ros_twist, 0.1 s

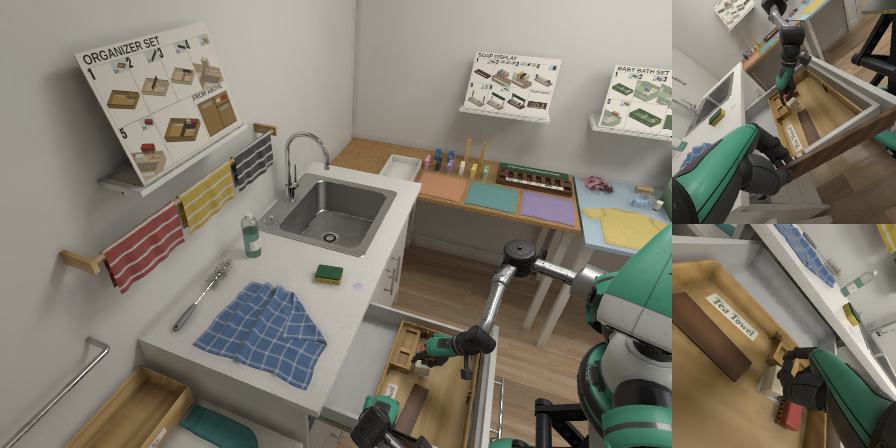R 485 -43 74, -1 -16 -99, 100 1 -1, 0, tips 33 78 94, 28 109 122, 5 40 64, -10 37 59, -22 38 54. L 552 294 222, -1 1 -100, -3 100 1, 2, tips 13 -38 125, 22 -56 125, 4 -55 125, -10 -43 56, -22 -42 51. Base. Camera 486 764 1164, 31 -74 -59, -92 -40 1

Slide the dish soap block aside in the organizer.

right_twist: {linear: {x: 0.001, y: -0.055, z: -0.053}, angular: {x: -0.02, y: 0.05, z: -0.02}}
right_gripper: {position: 0.000}
right_thumb: {thumb_x: 0.000, thumb_y: 0.000, thumb_z: 0.000}
right_index: {index_x: 0.000, index_y: 0.000, index_z: 0.000}
right_middle: {middle_x: 0.000, middle_y: 0.000, middle_z: 0.000}
right_ring: {ring_x: 0.000, ring_y: 0.000, ring_z: 0.000}
right_little: {little_x: 0.000, little_y: 0.000, little_z: 0.000}
left_twist: {linear: {x: 0.000, y: 0.000, z: 0.000}, angular: {x: 0.00, y: 0.00, z: 0.00}}
left_gripper: {position: 0.000}
left_thumb: {thumb_x: 0.000, thumb_y: 0.000, thumb_z: 0.000}
left_index: {index_x: 0.000, index_y: 0.000, index_z: 0.000}
left_middle: {middle_x: 0.000, middle_y: 0.000, middle_z: 0.000}
left_ring: {ring_x: 0.000, ring_y: 0.000, ring_z: 0.000}
left_little: {little_x: 0.000, little_y: 0.000, little_z: 0.000}
cmd_vel: {linear: {x: 0.000, y: 0.000}, angular: {z: 0.00}}
